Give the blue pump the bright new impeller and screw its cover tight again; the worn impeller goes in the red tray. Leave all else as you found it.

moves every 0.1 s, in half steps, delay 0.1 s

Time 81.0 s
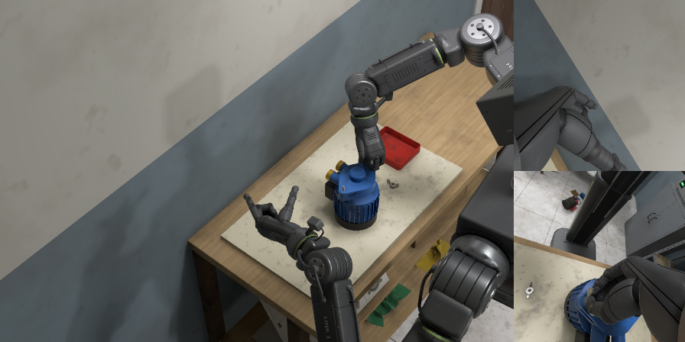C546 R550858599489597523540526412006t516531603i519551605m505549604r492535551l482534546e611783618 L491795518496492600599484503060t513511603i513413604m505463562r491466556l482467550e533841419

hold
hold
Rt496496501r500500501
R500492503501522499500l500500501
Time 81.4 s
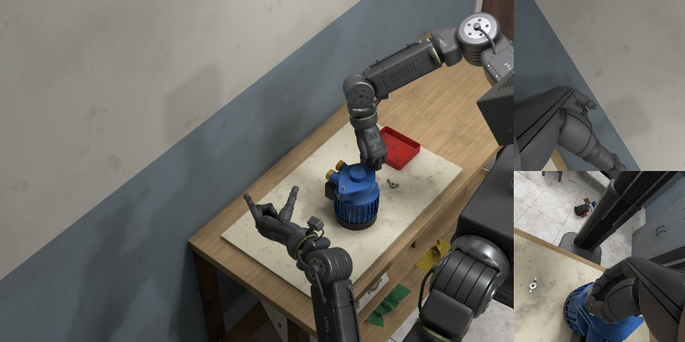C546 R550858599488597522546525415007t516531603i519552605m505550605r492534553l482534548e609782617 L491795519496492600599485503060t513511603i513413604m505463562r491466556l482467550e533841419

R497472503501564499500r500500501e524480505
R497462500483594500500e548486513
R500466497452604501500t498495501i500501500m500502501
R506478495421596506500i500502500m500503501r500500502l500500501
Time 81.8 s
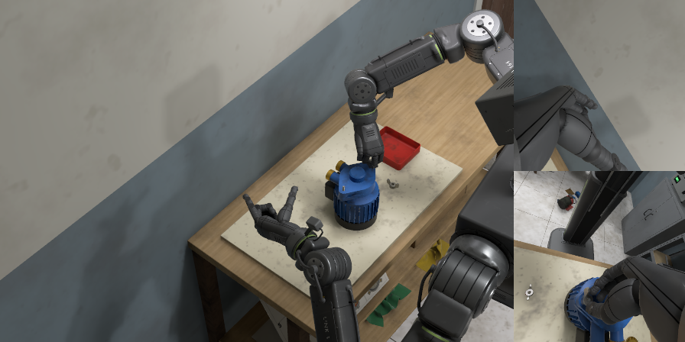C546 R549855599494597523523524406010t513528604i519551605m505550605r492534554l482533549e612780618 L491795519496492600599484503060t513511603i513413604m505463562r491466556l482467550e533841418

R509488497403592511500t500497500i500503500m500503501
R508492500415576512500m500502500l501499501
R506496503445548508500
R504498502474522505500
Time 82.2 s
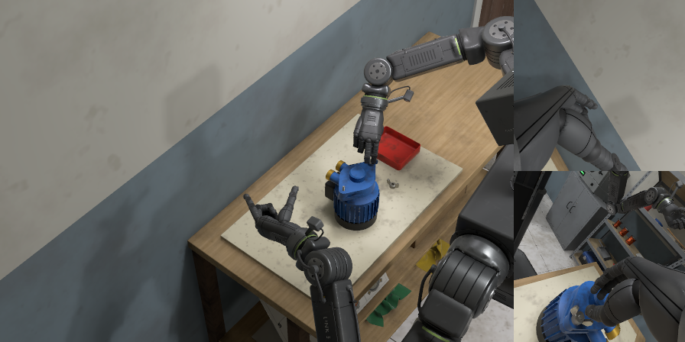C546 R550852597492598480471478407016t513525604i519554605m505553605r492534555l482533550e627790622 L491795519496492600599485503060t513511603i513413604m505463562r491466556l482467550e533841418

hold
hold
hold
hold
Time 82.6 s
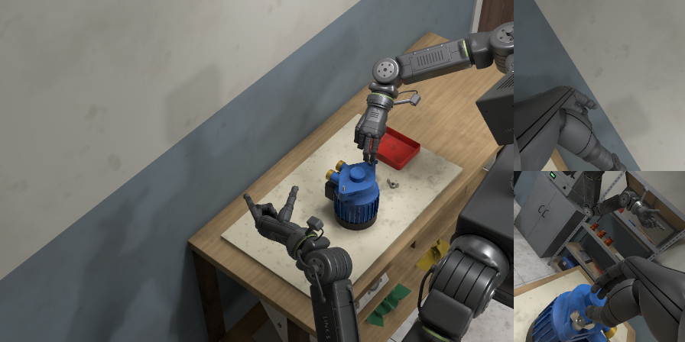C546 R550851597488595470463467413017t513525604i519554605m505554605r492534555l483533550e630793622 L491795519496492600599484503060t513511603i513413604m505463562r491466556l482467550e533841418

Rt512504500i502511501m500505502r500500501
Rt532519493i503532498m500524504r499500514l500499503
Rt541534481i503549489m500550498r496522541l497506524
Rt532546468i501553477m499561485r491565539l490534537
